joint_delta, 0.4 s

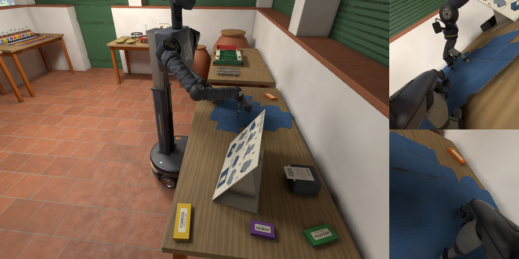R joints 55 28 -82 83 54 -41 11, 559 -34 14, 1 0 -100, 66 75 1, 64, tips 14 -8 124, 14 97 126, 7 45 66, -10 42 58, -21 41 53. L joints -20 22 -42 120 -46 -39 54, 364 46 18, 47 -14 -87, -84 25 -49, 30, tips 16 -15 107, 16 -77 107, 6 -43 75, -10 -40 66, -21 -39 59. Torso joints 748. Base. Camera 665 -1380 780, -28 77 -57, 94 34 0

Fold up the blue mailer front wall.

R494497496488505508491485t501506501i502500500m500499502r500499502l500499502 L525500506530514495485495t498495498i500500500m500500500r500500500l500500500 B500500500
